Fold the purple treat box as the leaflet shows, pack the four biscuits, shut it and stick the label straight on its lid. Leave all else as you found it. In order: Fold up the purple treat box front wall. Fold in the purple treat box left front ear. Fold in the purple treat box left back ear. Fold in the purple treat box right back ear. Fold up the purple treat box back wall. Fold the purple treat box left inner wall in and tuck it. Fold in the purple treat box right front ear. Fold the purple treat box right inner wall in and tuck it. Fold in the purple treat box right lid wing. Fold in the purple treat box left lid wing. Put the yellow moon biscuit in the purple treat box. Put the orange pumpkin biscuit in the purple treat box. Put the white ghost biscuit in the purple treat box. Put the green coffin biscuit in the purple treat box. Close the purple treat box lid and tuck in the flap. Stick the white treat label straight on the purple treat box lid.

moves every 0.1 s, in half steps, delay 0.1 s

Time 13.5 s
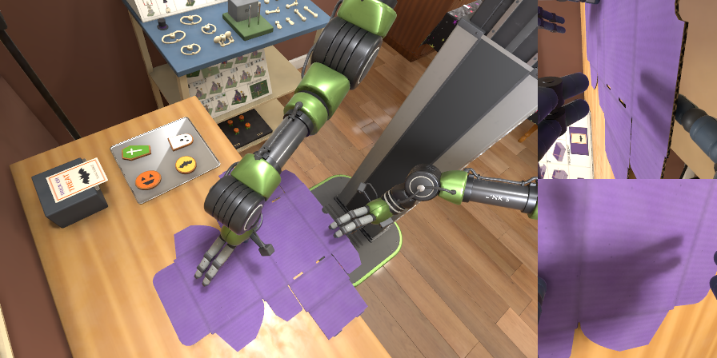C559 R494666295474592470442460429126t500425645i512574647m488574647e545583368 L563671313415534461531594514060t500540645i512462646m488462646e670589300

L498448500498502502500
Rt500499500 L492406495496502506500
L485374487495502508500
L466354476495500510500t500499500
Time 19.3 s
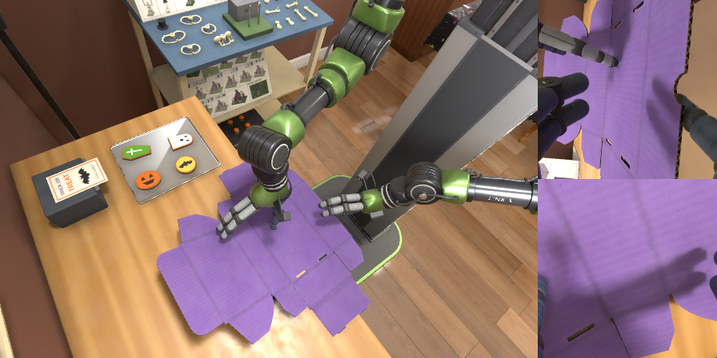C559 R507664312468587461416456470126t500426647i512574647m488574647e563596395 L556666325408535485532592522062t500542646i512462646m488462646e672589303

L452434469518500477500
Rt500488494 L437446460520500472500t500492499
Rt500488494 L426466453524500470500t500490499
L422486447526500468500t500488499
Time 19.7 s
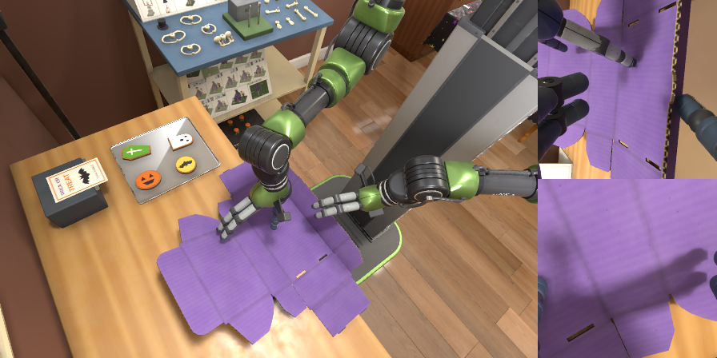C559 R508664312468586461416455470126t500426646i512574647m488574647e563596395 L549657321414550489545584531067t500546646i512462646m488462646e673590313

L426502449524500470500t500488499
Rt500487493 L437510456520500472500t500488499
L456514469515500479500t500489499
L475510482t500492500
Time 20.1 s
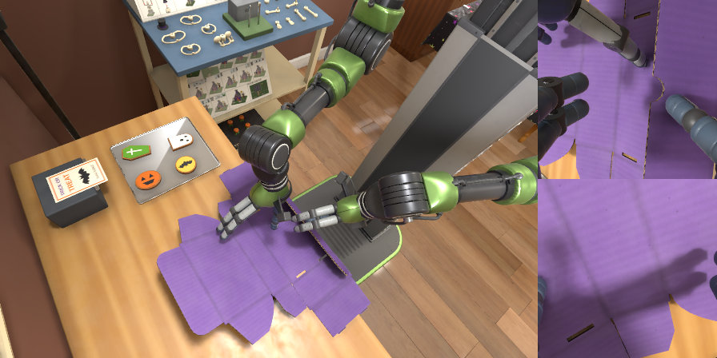C559 R508664312468586461416455470126t500425646i512574647m488574647e563596395 L539658313424565498558570542058t500538645i512462646m488462646e657595320

L496504496500500498500
L515496509493498509500t500497501
L538492525483498521500t500499501
L565492543474500534500t500501501
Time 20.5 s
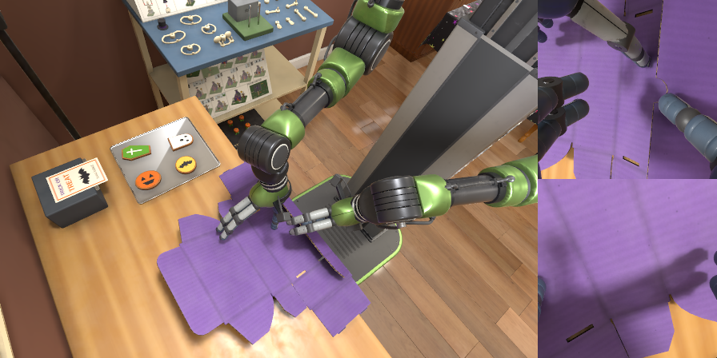C559 R507664312468586461415456470126t500425645i512574647m488574647e563596395 L538658313425566498559569542053t500533645i512462646m488462646e652596320

L582496548471508538500t500503500
L587504538470520532500t500504500
L577512511473534518500t500504500
L561516484476548500500t500504500
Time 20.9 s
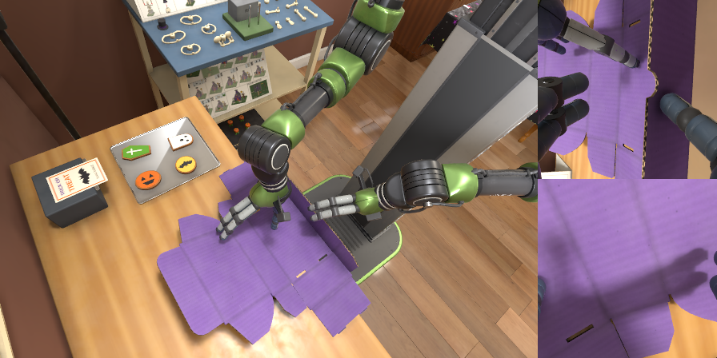C559 R507664312468586461416455470126t500425645i512574647m488574647e563596395 L550657320413550494547584527056t500536645i512462646m488462646e671591317

L550516464479558487500
Rt500487494 L543514455480564479500
L541512451480568475500
L539512451478568475500
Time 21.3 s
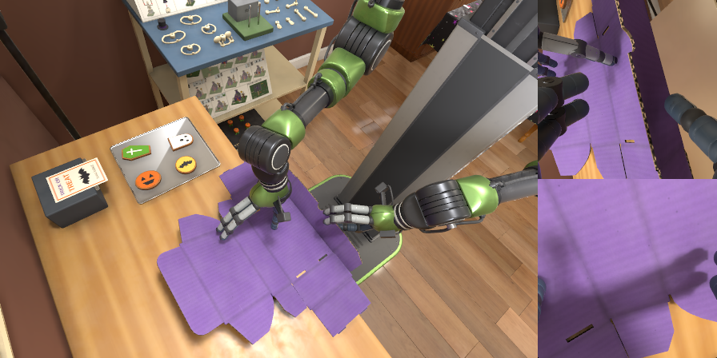C559 R507664312468586461416455470126t500425645i512574647m488574647e563596395 L559660315418555515556583499059t500539645i512462646m488462646e675588326

L541512451478568475500
L539514451480566475500
Rt500488494 L535512457482558477500
L528510466485546483500
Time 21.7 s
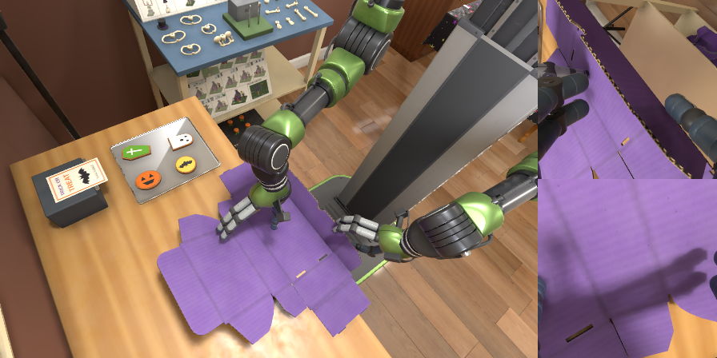C559 R507664312468586461416455470126t500425646i512574647m488574647e563596395 L566662307437568537560573467059t500539645i512462646m488462646e665591333

L519506479489530489500
hold
hold
hold
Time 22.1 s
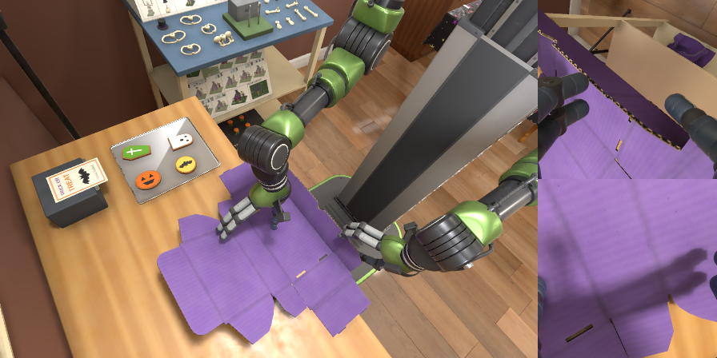C559 R507664312468586461415456470126t500425646i512574647m488574647e563596395 L569663304448574542557567453059t500539645i512462646m488462646e660593332

L500500500
hold
L498500498
L493496488500504500500
L482492477500508500500
L458480467500518500500
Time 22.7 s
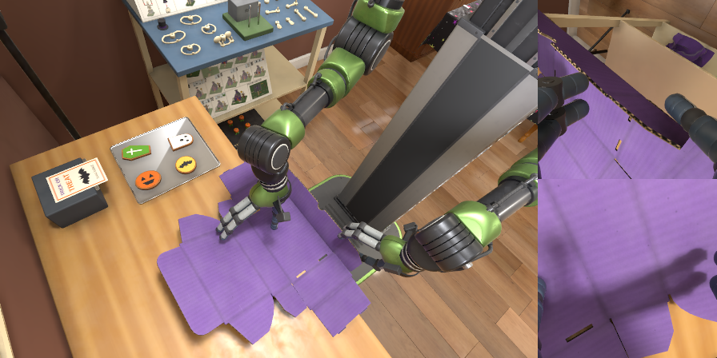C559 R507664312468586461416456470126t500425646i512574647m488574647e563596395 L568663303448574542557567453059t500539645i512462646m488462646e659593332

L434472469500530500500
L417470492500542500500
L411474520500548500500
L428484555500550500500
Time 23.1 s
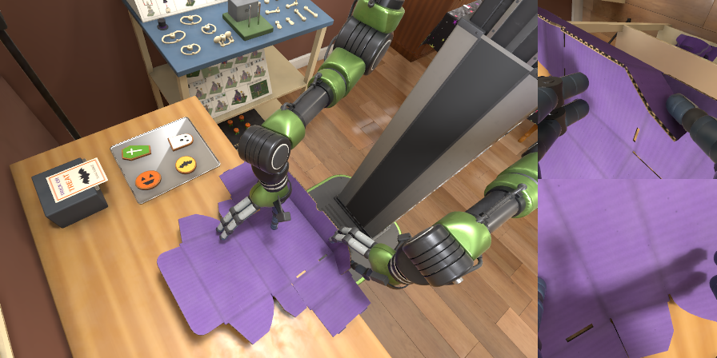C559 R507664312468586461416455470126t500425646i512574647m488574647e563596395 L560660299455574550550567445061t500540645i512462646m488462646e649596326

L450494580500548500500
L480508590500544500500
L500514584500538500500t500498500
L510514561500528500500
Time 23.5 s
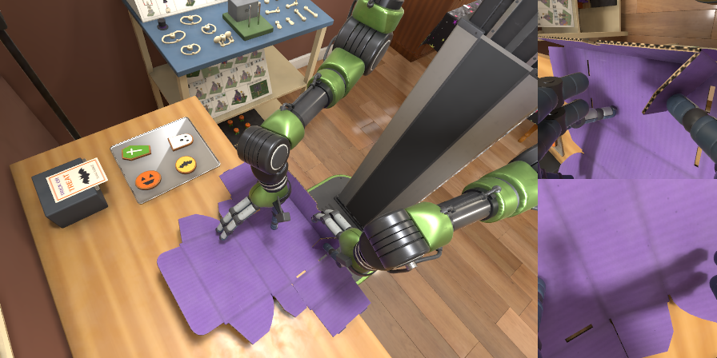C559 R507664312468587461415456470126t500425646i512574647m488574647e563596395 L550658310471575560533567433061t500540645i512462646m488462646e641597319

L510510533
L502500496500498502500
L495490462502484502500t500499500
Rt500489493 L501484424502466502500
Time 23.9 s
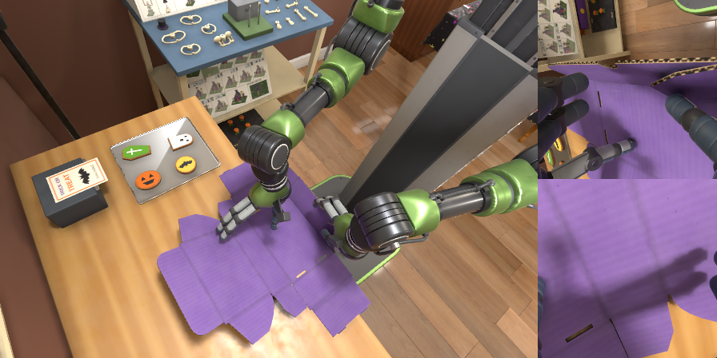C559 R507664312468586461416456470126t500425646i512574647m488574647e563596395 L551660317478575563525566430059t500539645i512462646m488462646e641597319

L514482393502454500500
L531480375504456502500
L535480369506468504500t500501500
L504486365508484505500
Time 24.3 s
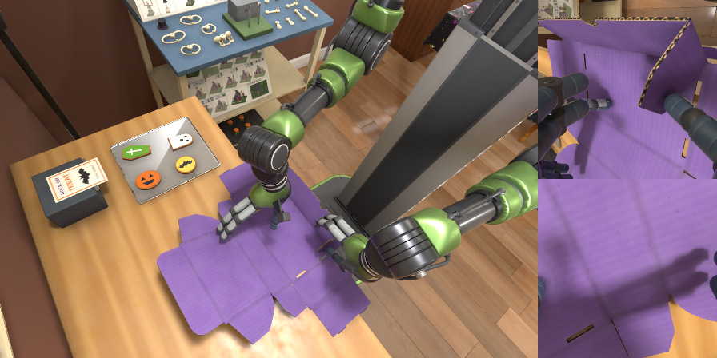C559 R507665312468586461415456470126t500425644i512574647m488574647e563596395 L552657302464573558539568438059t500538645i512462646m488462646e642597320

Rt500488495 L460496361508494505500
L417508356506500506500
L394518359504500506500
L396536385502500504500
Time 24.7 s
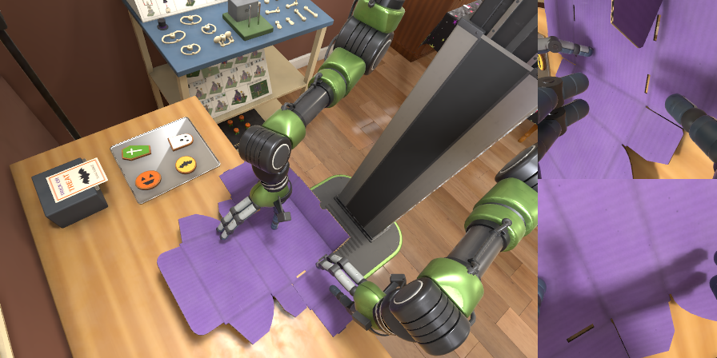C559 R508664312468586461416455470126t500425645i512574647m488574647e563596395 L548656279458569559541573444059t500539645i512462646m488462646e630597312

L410548424502500502500
L432550477
L447542516
Rt500489495 L463526537
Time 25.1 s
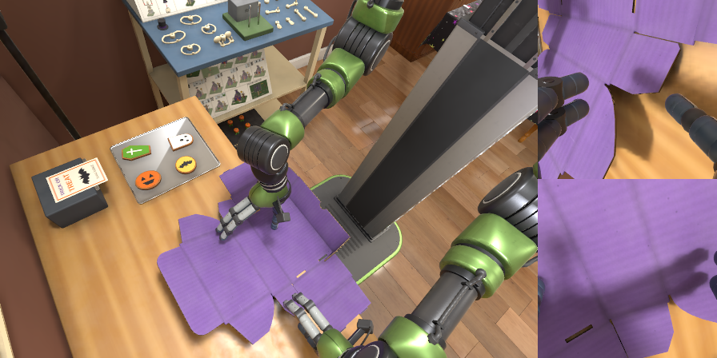C559 R507664312469587461415456470126t500424645i512574647m488574647e563596395 L532663264457566561539575446060t500539645i512462646m488462646e612592296

L475514538
hold
hold
hold
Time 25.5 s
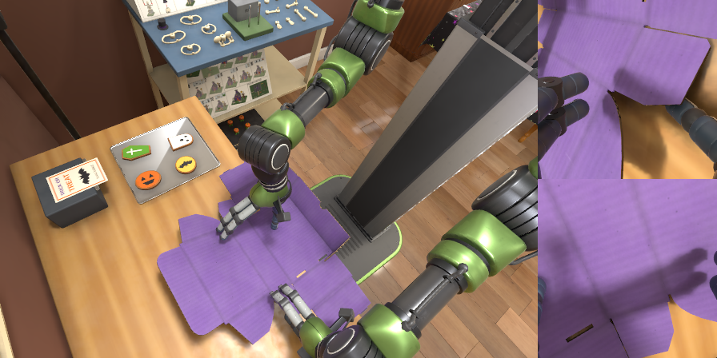C559 R507664312468586461416456470126t500425646i512574647m488574647e563596395 L527666270457567560539574446060t500539645i512462646m488462646e609591297

L500500502
hold
hold
hold
L509488507500498500500
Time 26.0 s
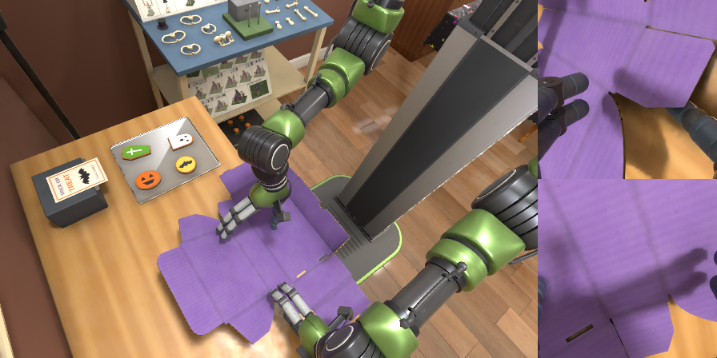C559 R507664312468586461415456470126t500425646i512574647m488574647e563596395 L527667270457567560539574446060t500539645i512462646m488462646e609591297

L517474517498496498500
L525454536496490498500
L524442554494482496500
L507442574494470494500
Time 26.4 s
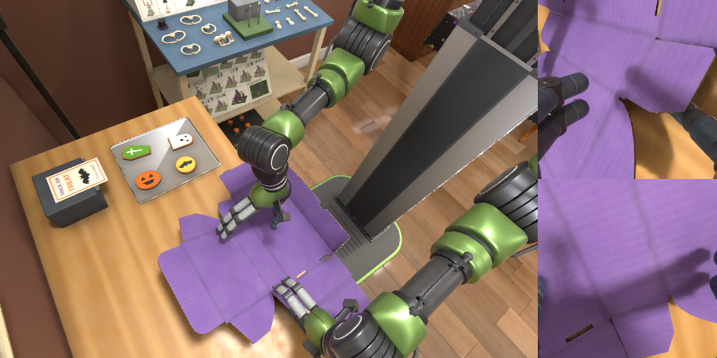C559 R507664312469587461415456470126t500425645i512574647m488574647e563596395 L529662273455568558542573446060t500540645i512462646m488462646e613593300

L484454583493462492500
L456480585493460492500
L439506577493466492500t500498500
L434530559495478492500
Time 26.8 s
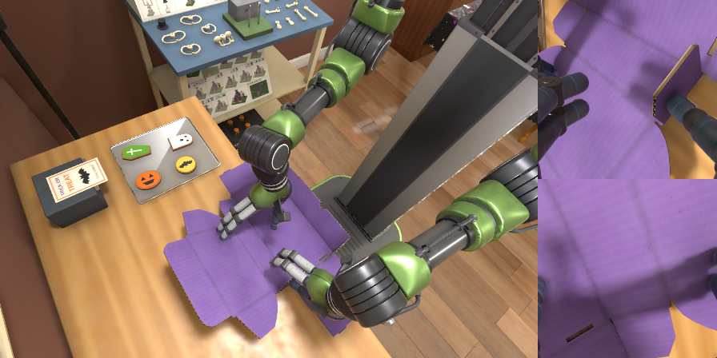C559 R508664312468586461416455470126t500425646i512574647m488574647e563596395 L526656286448573544555568452061t500540645i512462646m488462646e621596309

L439542540495488492500
L457536521
L479522510
L506496498502500502500
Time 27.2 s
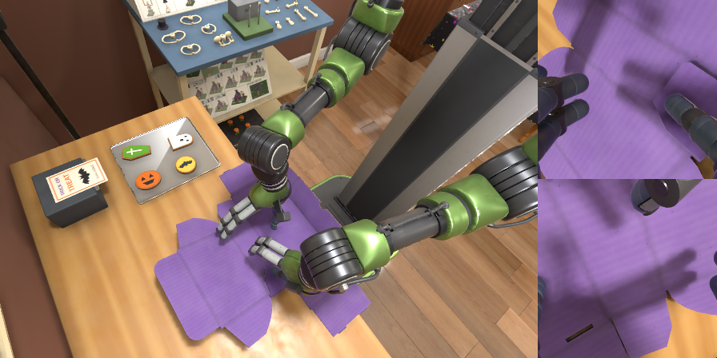C559 R507664312469587461415456470126t500425646i512574647m488574647e563596395 L517662292448576538562564455059t500539645i512462646m488462646e615595309

L531474486502504504500
L559458462505512508500
L582452444505526510500
L588448446501544508500
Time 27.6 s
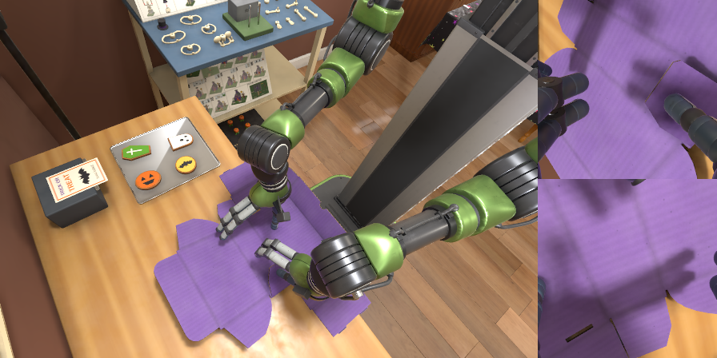C559 R507664312468586461415456470126t500425646i512574647m488574647e563596395 L522658289447575541558567454059t500538645i512462646m488462646e618596310

L582444468492560507500t500501500
L563446514480570503500
L546456557470572504500
L527478598462570507500
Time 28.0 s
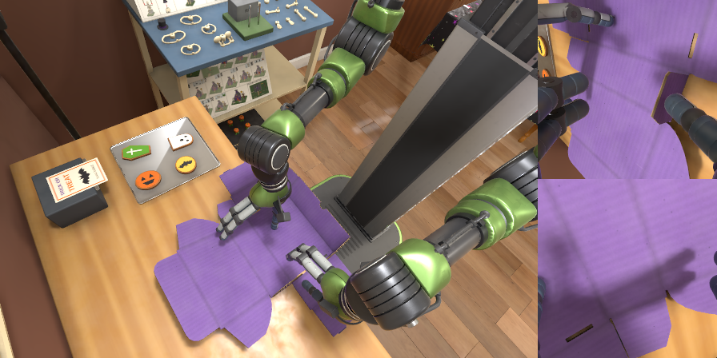C559 R507664312468587461415456470126t500425645i512574647m488574647e563596395 L535649285460575553537566434059t500539645i512462646m488462646e624597311

L513504621461566509500
L501534622465558509500
L492560609470548506500
L486584581480534503500
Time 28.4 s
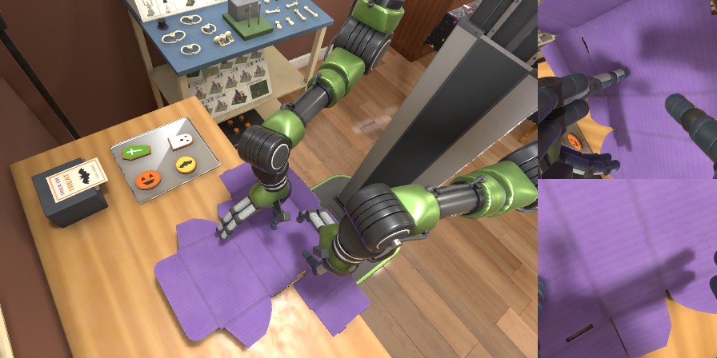C559 R507664312468586461415456470126t500425646i512574647m488574647e563596395 L537650304476585547506549413059t500539645i512462646m488462646e632597316

L486596555488522503500
L490592531494512502500
L495578514
Rt500489495 L500556504
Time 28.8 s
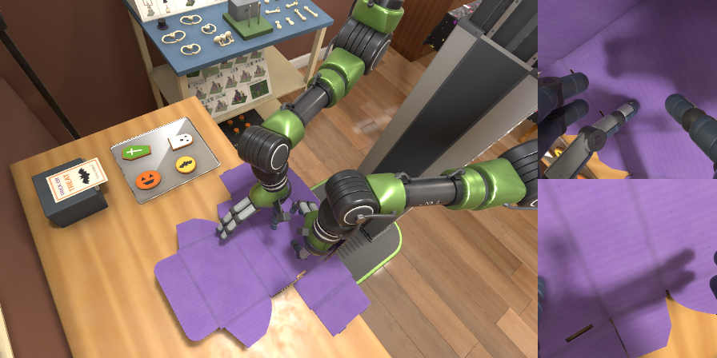C559 R507664312469587461415456470126t500425645i512574647m488574647e563596395 L535665313481588543493542410059t500539645i512462646m488462646e632597317

L502536502
L504522502
Lt500505501
Rt500489493
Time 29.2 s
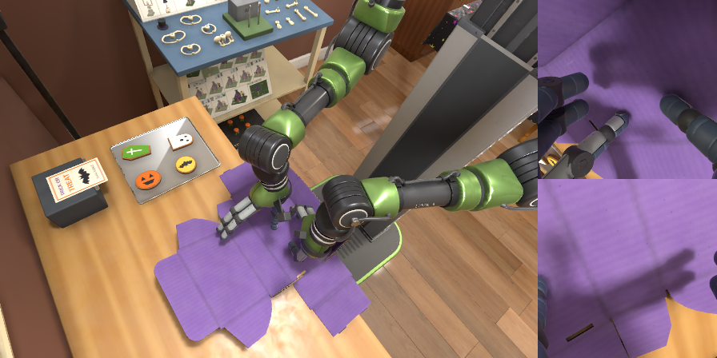C559 R508664312468586461416455470126t500425647i512574647m488574647e563596395 L535669313480589541493541409055t500534644i512462646m488462646e631597317

Lt500508502
Lt500509502
Rt500489493 Lt500510503
R506514506t500505499i500492500m500492500 Lt500511503
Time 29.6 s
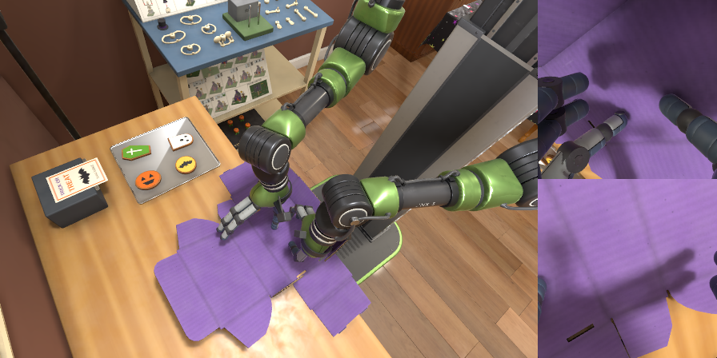C559 R508664312468586461416456470126t500426645i512574647m488574647e563596395 L535670313480589541493540409054t500534644i512462646m488462646e631597317

R508506505t500512500i500488500m500488500 Lt500512503
R505488508499496508500t500514501i500489500m500489500 Lt500513503
R497462512497488512500t500515501i500490499m500490499 Lt500515502
R492440523497472514500t500514501i500489500m500489500 Lt500516502
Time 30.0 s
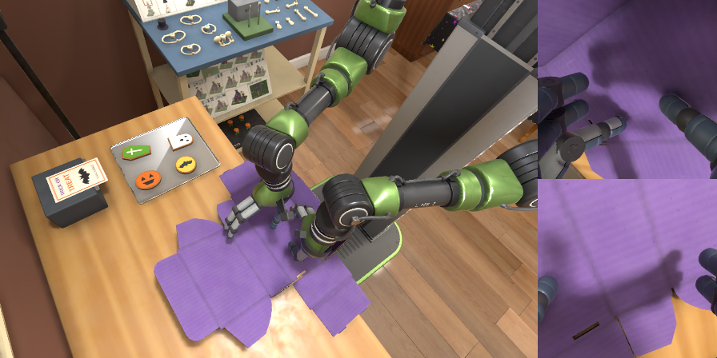C559 R509664313467586461416454470107t500438645i512561647m488561647e564596397 L535669313480589541493540409054t500534645i512462646m488462646e631598317

R485430537497454518500t500505500i500489500m500489500 Lt500517502
R477432546498440522500t500505500i500495500m500495500 Lt500517502
R472438552496432524500t500503500i500496500m500496500 Lt500518501
R468450550496430524500t500508500i500496500m500496500 Lt500518501
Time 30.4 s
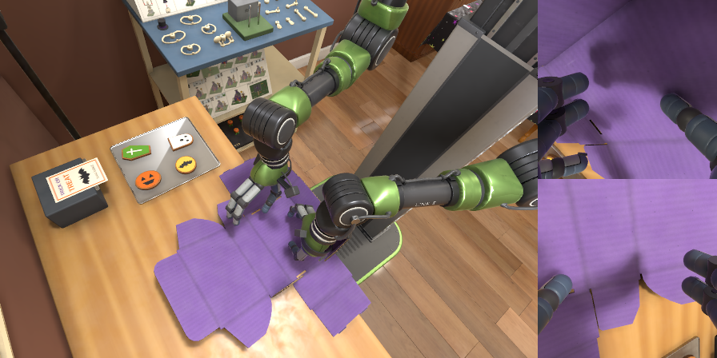C559 R506653319470582451432445450087t500447646i512551647m488551647e567597401 L535669313480589541493540409056t500535646i512462646m488462646e631597317

R463466547494428523500t500502500i500498500m500498500 Lt500519501
R459478541493428521500t500509500i500493500m500493500 Lt500519501
R455488537491426519500t500498500i500501500m500501500 Lt500520500
R452492535491426519500i500501500m500501500 Lt500521500
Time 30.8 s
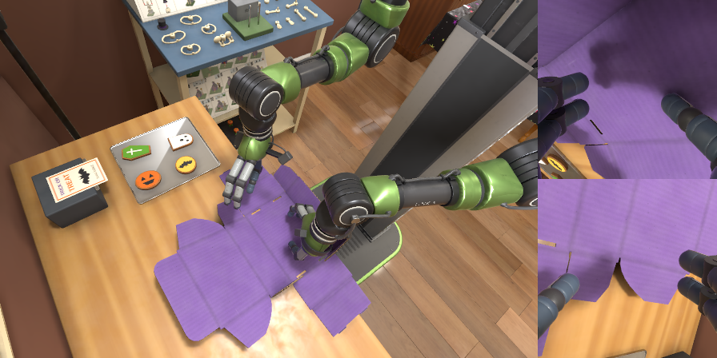C559 R501647326484576437465436431075t500454646i512546647m488546647e569597405 L535669313480589540493540409056t500536646i512462646m488462646e631597317

R450496536491426517500
R452506528491426515500 Lt500521500
R455518517491426511500 Lt500522500
R458532503490426505500
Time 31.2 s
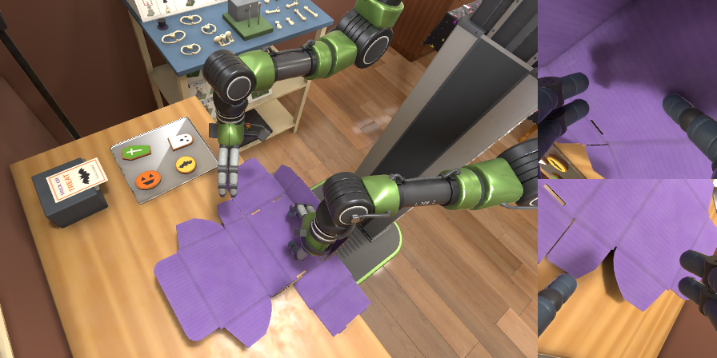C559 R493646332506572431502430428081t500450646i512548647m488548647e565597403 L535669313480589541493540409057t500537645i512462646m488462646e631597317

R461544493492426501500 Lt500522500
R465554484492430499500 Lt500523500
R468564476494440498500
R482566469496458498500
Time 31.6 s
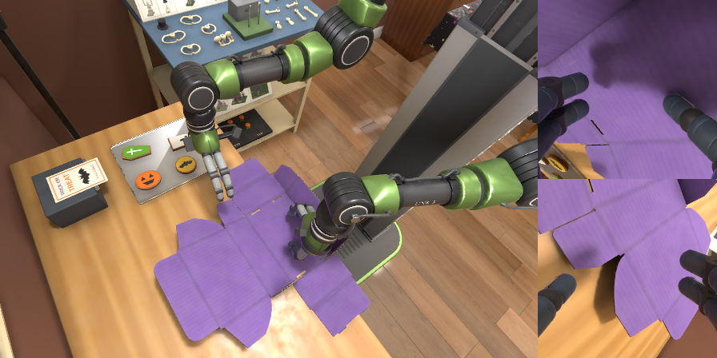C559 R487653331534568435531427440081t500450646i512548647m488548647e551594397 L535669313480589540493540409058t500537645i512462646m488462646e631597317

R497564458498476500500 Lt500524499
R519546457
R537520459502500502500 Lt500525499
R552488470504508504500
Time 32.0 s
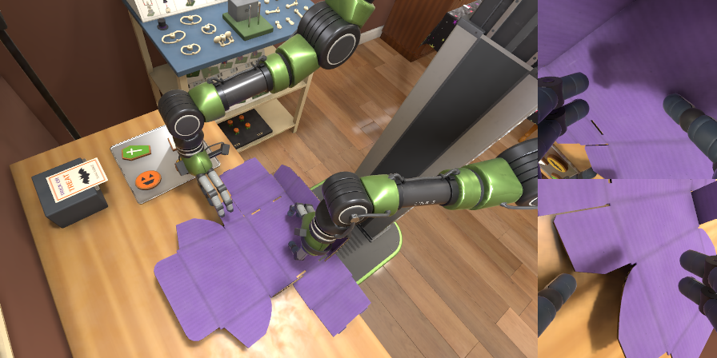C559 R488663324544567440539425446081t500450646i512548647m488548647e541590390 L535669313480589540493540409058t500537645i512462646m488462646e631597317

R565460483506514504500 Lt500525500
R571446479506524506500
R572446463508536505500 Lt500526499
R568466439510540505500
